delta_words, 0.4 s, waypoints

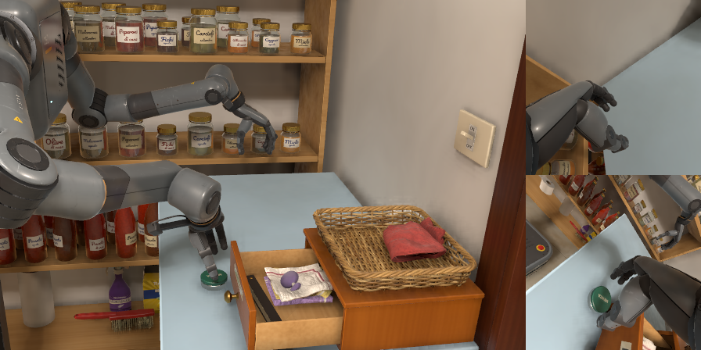R -83 574 995, 26 96 5, -19 0 98, 74, tips 17 1 123, 28 92 125, 6 92 124, -17 92 121. L -2 504 1508, 0 100 -1, -96 0 -28, 62, tips 17 -7 123, 27 -86 124, 6 -86 125, -16 -86 121. Base. Camera 630, 1 36 93, 100 -4 0

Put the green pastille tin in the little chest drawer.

R right 10 down 35 away 2 tipleft 1 close 1t500500500i500499500m500500500r500500500 L right 0 close 1t500500500i500500500m500500500r500500500 B500500500
